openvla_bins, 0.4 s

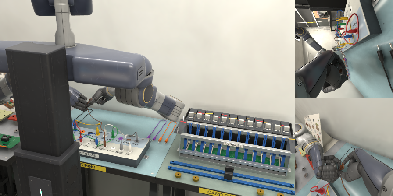R -290 28 1610, -75 65 6, -13 -24 96, 12, tips 15 28 125, 15 66 125, 7 43 74, -10 41 66, -22 39 59. L -301 55 1616, 73 47 49, -34 -37 86, 0, tips 18 -38 106, 19 -51 108, 6 -45 63, -11 -43 56, -22 -42 51. Base. Camera 787, 1 -92 -39

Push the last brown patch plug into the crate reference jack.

127 128 128 128 128 128 23 128 131 128 128 125 128 128 128 128 128 128 128 128 128 128 128 128 128 128 128 128 0 128 128 128 128 128 128 128 128 128 128 128 128 128 128 128 128 128 128
